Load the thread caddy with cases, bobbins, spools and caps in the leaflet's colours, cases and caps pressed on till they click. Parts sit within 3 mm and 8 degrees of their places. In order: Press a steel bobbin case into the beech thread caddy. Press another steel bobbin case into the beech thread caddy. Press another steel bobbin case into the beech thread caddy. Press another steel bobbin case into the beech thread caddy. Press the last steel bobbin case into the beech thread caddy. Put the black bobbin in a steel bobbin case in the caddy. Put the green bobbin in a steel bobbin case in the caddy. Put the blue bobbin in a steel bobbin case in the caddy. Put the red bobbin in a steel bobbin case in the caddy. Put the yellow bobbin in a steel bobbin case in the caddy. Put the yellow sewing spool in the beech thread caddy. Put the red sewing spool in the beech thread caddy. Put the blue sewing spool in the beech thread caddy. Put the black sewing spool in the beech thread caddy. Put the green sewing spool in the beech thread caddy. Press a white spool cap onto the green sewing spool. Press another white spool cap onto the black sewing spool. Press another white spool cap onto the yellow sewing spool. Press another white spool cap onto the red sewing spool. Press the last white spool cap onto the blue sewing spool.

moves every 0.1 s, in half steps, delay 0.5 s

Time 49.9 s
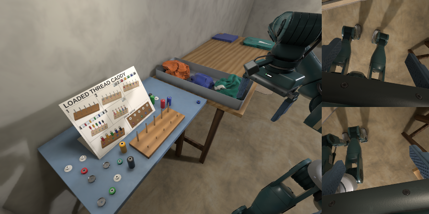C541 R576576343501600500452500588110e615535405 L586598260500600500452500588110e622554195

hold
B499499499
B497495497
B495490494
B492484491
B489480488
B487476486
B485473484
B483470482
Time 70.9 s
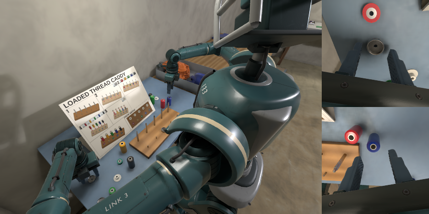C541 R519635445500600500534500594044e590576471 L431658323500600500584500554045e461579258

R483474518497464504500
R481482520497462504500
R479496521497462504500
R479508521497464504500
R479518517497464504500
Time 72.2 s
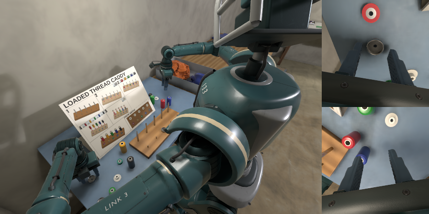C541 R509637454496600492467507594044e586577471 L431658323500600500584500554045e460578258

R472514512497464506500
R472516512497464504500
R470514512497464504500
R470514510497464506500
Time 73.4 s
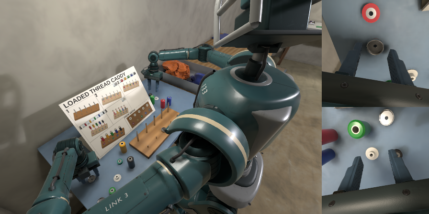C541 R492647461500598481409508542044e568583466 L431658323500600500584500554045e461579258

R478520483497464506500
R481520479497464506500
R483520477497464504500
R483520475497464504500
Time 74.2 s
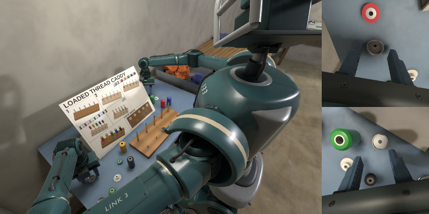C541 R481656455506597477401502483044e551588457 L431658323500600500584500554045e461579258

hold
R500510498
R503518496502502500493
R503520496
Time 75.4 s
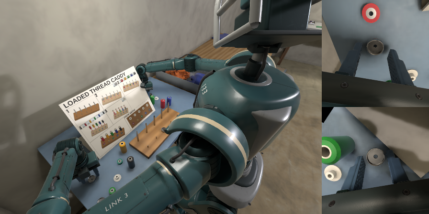C541 R479662451508597477405500468037e547592453 L431658323500600500584500554045e461579258

hold
hold
R501488504500506500500
R502466514500518500500
R507450523500528500500e521468525
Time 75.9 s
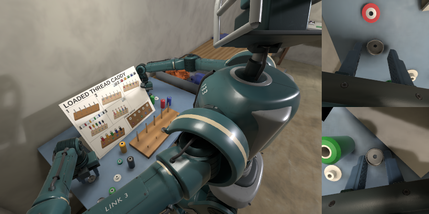C541 R479662451508597477405500468029e547592453 L431658323500600500584500554045e461579258

R510446528498534498500e527470524
R514444528498536498500e533476525
R520446527498536500500e540474530
R529448522500538500500e554478532
R536452517500538500500e560482531
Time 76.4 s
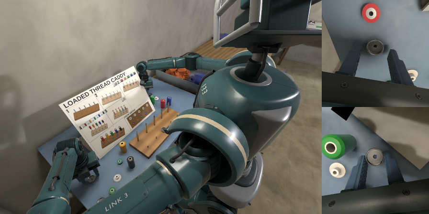C541 R479658453505597476403500476029e549591455 L431658323500600500584500554045e461579258

R543460510498536500500e565482529
R552472501498536500500
R558484490498538498500
R557492484498538498500
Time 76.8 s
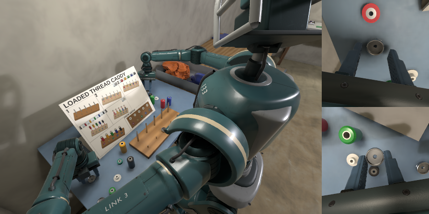C541 R483646459499597475400500504029e556584461 L431658323500600500584500554045e461579258

R557502480498536498500
R556508475500536500500
R555510469500538500500
R551510467498538498500
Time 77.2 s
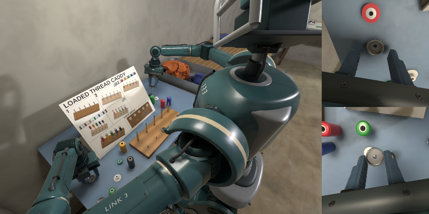C541 R493638460492597477405499532029e571581468 L431658323500600500584500554045e461579258

R549508464498538498500
R546510460498536500500
R542510455498536500500e541492498
R539508453498538498500
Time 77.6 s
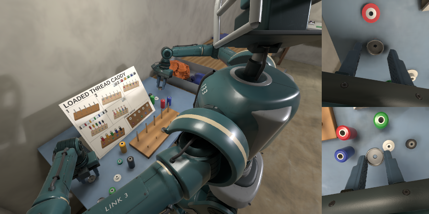C541 R506639455485597480418499557029e587580471 L431658323500600500584500554045e461579258

R535508450500538498500
R531510448500538500500
R528510445498538500500
R526510445498536500500
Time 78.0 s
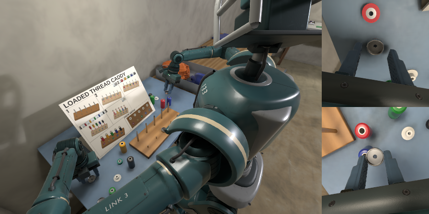C541 R516641447480597485438500578029e600581470 L431658323500600500584500554045e461579258

R522510444498536500500
R518512442498538498500
R514514441500538498500
R508518443500538500500
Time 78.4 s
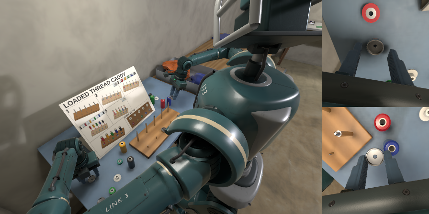C541 R524642434477597492466500594029e605580470 L431658323500600500584500554045e461579258

R495522449498538500500
R479528461498536498500
R477524475500526500500
R489510488500512500500
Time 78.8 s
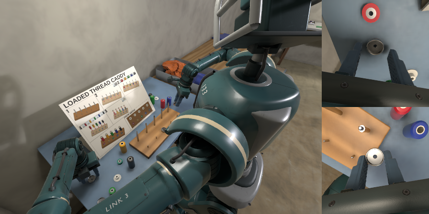C541 R528645421475597499493500600029e600584470 L431658323500600500584500554045e461579258

hold
hold
hold
R517504496 L500502500
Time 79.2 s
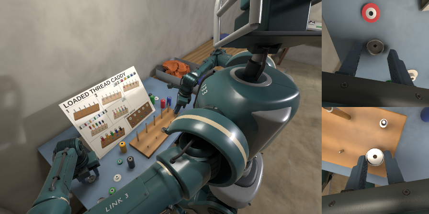C541 R526650413476597504517500599029e589591469 L431658323500600500584500554045e461579258

R531508494 L500504500
R525510495 L500506500
R508514499 L500506500
R500522500 L500508500
R500528500 L502508500
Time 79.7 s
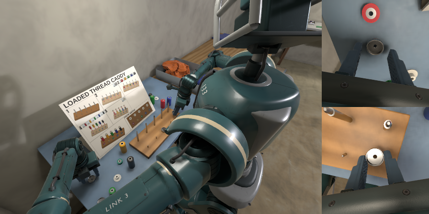C541 R525650412476597505519500598029e586592468 L431658323500600500584500554045e461579258

R500528500 L502508500
R500522500 L500506500500500500494
R502506500 L498508500
R502496500 L500508500
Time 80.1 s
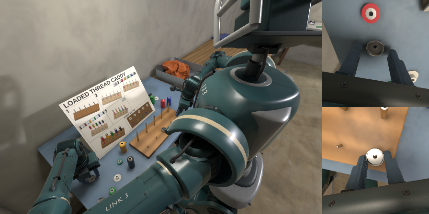C541 R530652411476597505519500598029e589594468 L431659323500600500584500554045e460579258

R502494500
hold
hold
hold
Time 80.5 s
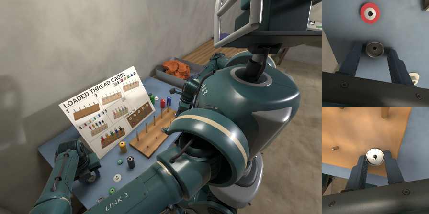C541 R529656411475597505519500598029e589596468 L431661323500600500584500554044e460580259

R502492500
L500500500
hold
hold
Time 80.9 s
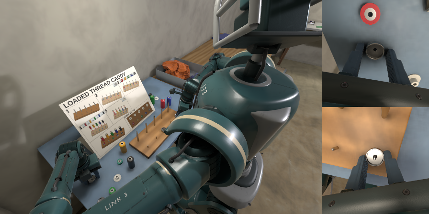C541 R529656411476597505519500598029e589596468 L431662323500600500584500554039e460580259

R500500500
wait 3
R502500500500500500510 L500500500500500500478
R502500500500500500507
hold
hold
R500488500498500500508 L504496503
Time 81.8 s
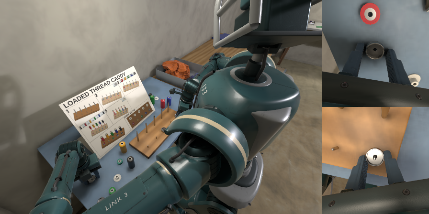C541 R529656411476597505519500598029e589596468 L431662323500600500584500554039e460580259

R503458505499500496500 L515484510
R504432517497498490500 L528476518
R502424541494494483500 L546474531
R497436564494490485500 L559476538
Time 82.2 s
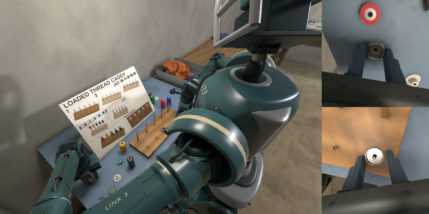C541 R530656411476597505519500598036e589596468 L431662323500600500584500554029e460580259

R485464583495490493500 L563478543
R469488591498490500500 L563482543
R455502591500492500500 L562484545
R444508587500492502500 L562484547
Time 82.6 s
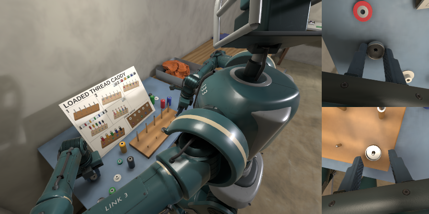C541 R530648413480598504519500598044e589591469 L434659325500600500584500554029e460580258

R435508578500490502500e473496502 L562486549e478500545
R426508571500490502500e457496502 L560486549
R421506564500492502500 L558486548500502500500
R417506561499492504500 L558488550
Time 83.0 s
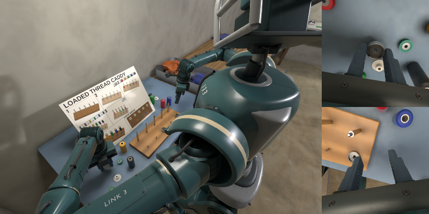C541 R526639432486599499511503599044e598583470 L449653335500600500584500555029e457580263

R413506557499492504500 L558488550500500500500
R412510552502492502500 L560488551
R408512550502490502500 L557490552
R407518548499490504500 L557490554
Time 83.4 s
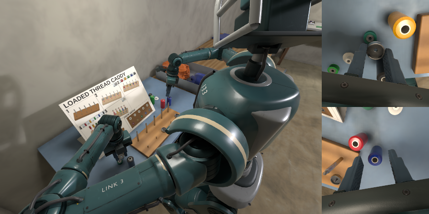C541 R511642449486599497504504600044e590583470 L463650346500600500584500554029e452581274

R409524544499492504500 L557492552
R410532538501492504500e405508457 L557496552e498504587
R413538530503492506500e406506451 L554502550
R416542527505492511500 L550506547
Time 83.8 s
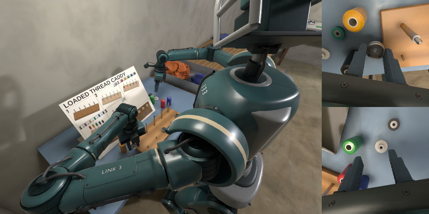C541 R495643460485599495498504600044e578584469 L474648356500600500584500554029e449583285

R424544522506494517500 L539516536
R438542514507496521500 L527520524
R463526507 L513514512
R488508502503498505500
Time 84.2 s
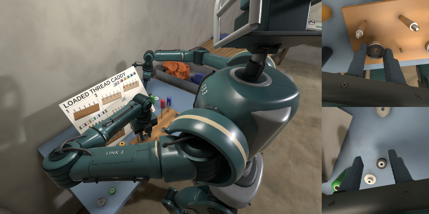C541 R473649471483598493490505599044e553587459 L488646369500600500584500554029e448585308

hold
R500502498
L503502496
R500504498 L510508483
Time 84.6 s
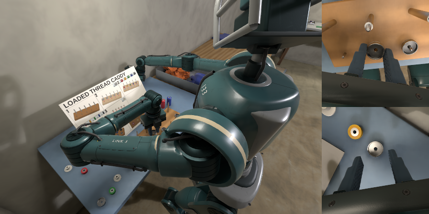C541 R458657475472596495485501599044e541591449 L496649376500600500584500554029e450588317

R500506498 L516512474
R500508498 L510514483
R498506498 L503514494
R500506500 L500522500
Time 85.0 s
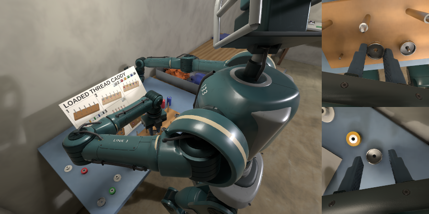C541 R457658475471596496485500599044e542591449 L496650376500600500584500554029e450588317

R500506498 L500528500
R500508498 L500526500
R500508498500500500494 L500518500
R500512500 L500508500
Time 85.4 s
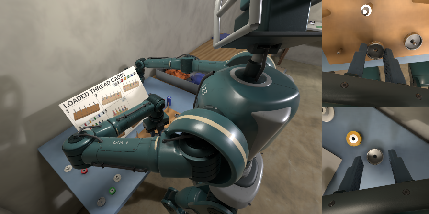C541 R457659475471596496485500599044e542592449 L499652372500600500584500554029e450590315

R498514502 L500500500
L500498500
hold
hold
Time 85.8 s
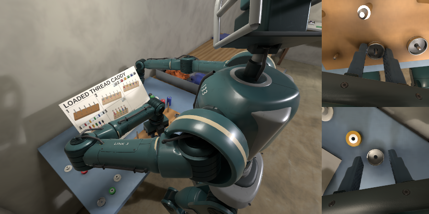C541 R458660474471596496485500599043e541593448 L499656372500600500584500554029e451592315

hold
R500500500500500500479 L500498500500500500510
L500498500500500500507
hold
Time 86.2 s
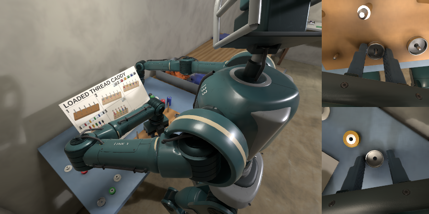C541 R457662474471596496485500599038e541593447 L499656372500600500584500554029e451592315

hold
hold
hold
hold
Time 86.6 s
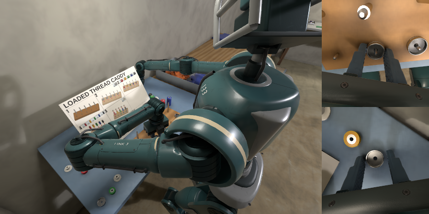C541 R457662474471596496485500599038e541593447 L499656372500600500584500554036e451592315

hold
R502494498500502500500 L500494500500500500508
R511468495 L499474496500502500500
R523442493500504500500 L493456489500504500500
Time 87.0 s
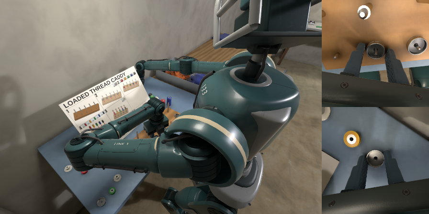C541 R457662474471596496485500599028e541593447 L499656372500600500584500554036e451592315

R546438486500506500500 L480454471500508502500
R564446478498508500500 L468460455500512500500e488462442
R580456473498508500500e599478556 L458468442498514500500
R591462468498508500500e600476548 L453474433498516500500
R596470461498508500500 L451478429500516500500
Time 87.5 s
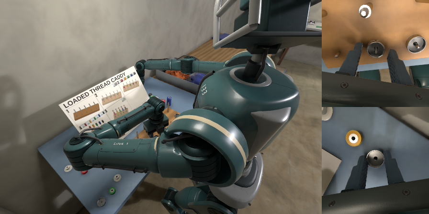C541 R459658474471596496486499599028e547591453 L498652372500600500585500553044e450589313

R597474455498508498500 L449482428500516500500
R590476446498508498500 L447486428500516500500
R582476435498508498500 L447488428498516500500
R571478421500508498500 L448492426498516500500
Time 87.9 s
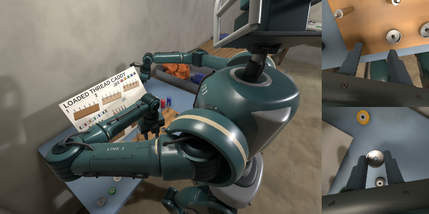C541 R471648470470595498492499600028e562588463 L492644363500600500588500547044e448583302

R562478414500508498500e534486505 L447498428500516502500
R549480408498508500500 L447502428500514502500
R540480403498508500500 L447506428498516500500
R532482397498508498500 L447510428498516500500
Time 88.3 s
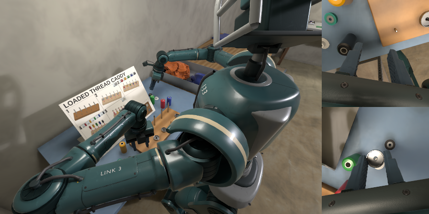C541 R491641460470595500498500600028e583585470 L481640347500600501594500535044e451579278

R525486394500508498500 L447514428500516500500
R523494394500508498500 L447520428500516500500
R522504396498510498500 L451526431500516500500
R519526404498510500500 L454538437500516502500
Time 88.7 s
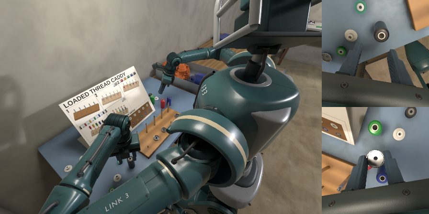C541 R505636441470595502505500600028e591582471 L469639331500600501597500524044e461576257

R516552413500508500500 L458548442500516502500
R512568439498508500500e451546471 L468554457500514500500
R507574465498508500500e479544479 L481556475500512500500
R504554486e496532487 L493540491500508502500
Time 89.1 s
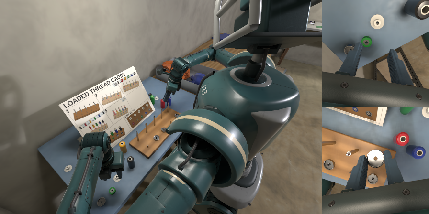C541 R511633419470595504511499599028e581584470 L457642315500600500599500512044e474574243

R503524496e501512496
Re500502498 L500502500
hold
hold
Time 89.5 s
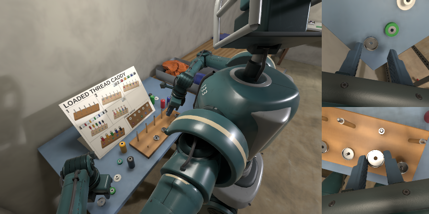C541 R515644400471595506519500598028e566594463 L448654302500600500600500500044e479573239

R508504499 L500502500
R520512499 L500504500
R520514499 L500504500
R508514499 L500504500
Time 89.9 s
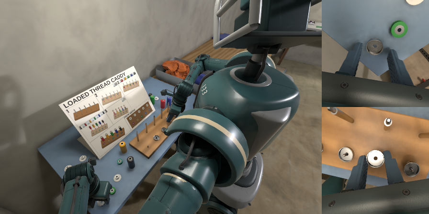C541 R515649399471595506520500598028e566596463 L447658301500600500600500497044e478574239

R500520498 L500508500
R498528500 L500510500
R500528500 L500510500
R500522500 L498508500500500500494
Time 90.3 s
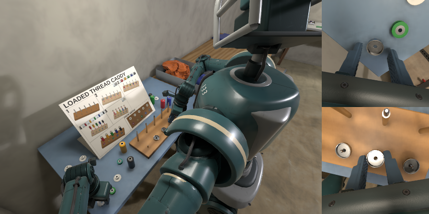C541 R518651398471595506519500598028e568597463 L447658301499600500600501497044e478574239

R502512500 L498508500
R500500500 L500508500
R500496500
L500500500
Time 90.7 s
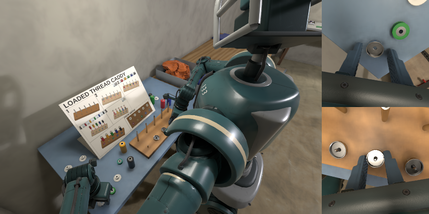C541 R519656398471595506519500598028e569599462 L447660301500600500600500497044e478574240

hold
hold
R500500500
hold
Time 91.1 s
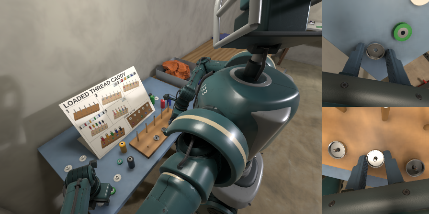C541 R519656398471595505519500598028e569600462 L447662301500600500600500497038e477574240

hold
hold
hold
R500500500500500500510 L500500500500500500479
R500500500500500500508
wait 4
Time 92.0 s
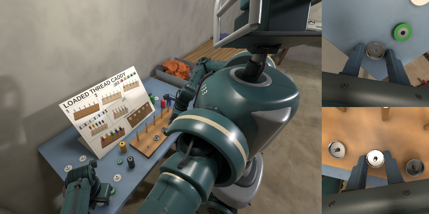C541 R519656398471595505519500598028e569600462 L447661301500600500600500497038e477574240

R500482500500500500503 L504490503
R500452502500502498500 L509472509
R497426510499502496500 L519458521
R491416523499502494500 L532454535
R484422544499502492500 L540454548
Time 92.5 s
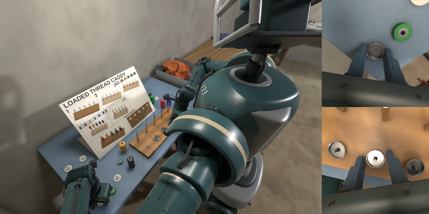C541 R519656398471595505519500598036e569600462 L447661301500600500600500497029e477574240

R471436565497502492500 L545458555
R463458580497504492500 L544464559498496498500
R459478589497504492500 L542468562498490498500
R457494593497502492500e527480510 L542472564500486500500
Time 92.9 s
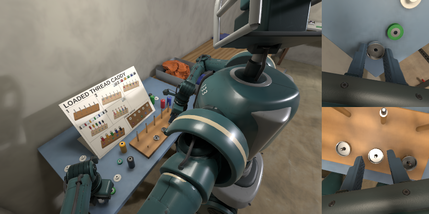C541 R518646399472596505520500598039e568595463 L449656304499600500600501497029e478574239

R457504593499502492500 L541474566500482500500
R457510591499504492500 L539476566500480500500
R457516593499504494500 L539478568500480500500e447506574
R457522591499502494500 L539484570500480500500e449502580
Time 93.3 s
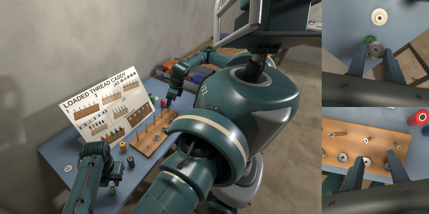C541 R511632415479598504523501597039e574585468 L460646317500600500600500500029e471576246

R459528589499502492500 L541492570502478500500
R460534587499504492500 L541504570502478498500
R460542583499504494500 L539514570500480498500
R463552578499502494500 L535524567500480500500
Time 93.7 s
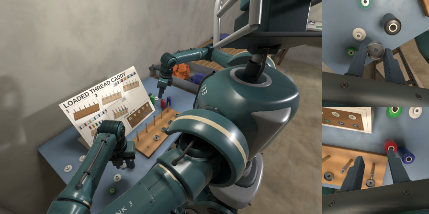C541 R503633432486599503525500597039e576583469 L468641330500600499599500511029e462578255

R466564572499502492500 L533534565502480500500
R474572557499504492500 L531540557502480500500
R483572534501504494500 L524540544500484500500
R492556515501502496500 L516528528500490500500
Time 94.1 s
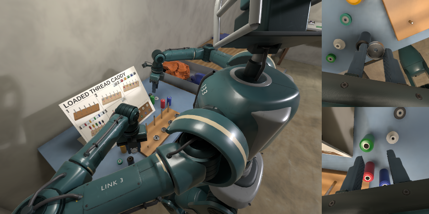C541 R494639452492600502527501596039e573584468 L477639345500600500596500527029e452580274

Re489504494 L506512513
R500506500 L502502502e498494502
hold
hold
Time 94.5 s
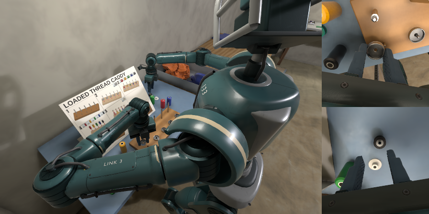C541 R487654469499600499529501596039e562590463 L485647360500600499590501543029e449588296

hold
R500502498 L508504485
R500504500 L514510472
R500504500 L509514479
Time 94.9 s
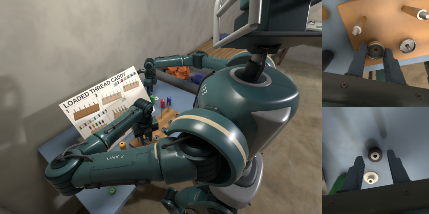C541 R487659470500600500530500595039e560591462 L486650363500600500589500545029e449589299

R500506500 L503514492
R500506500 L500520500
R500506500 L500528500
R498506498 L500528500
